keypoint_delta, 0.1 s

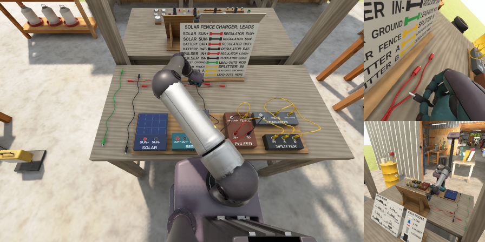R 91 751 661, 0 100 0, 100 0 8, 0, tips 18 36 105, 19 57 108, 7 44 65, -9 40 58, -21 40 53. Base. Head 0 62. Camera 1642, 0 88 47, 100 0 0

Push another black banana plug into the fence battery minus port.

R500496500500501500500501500t503521486i505478483m500501497r499501498l500501499 B500500500
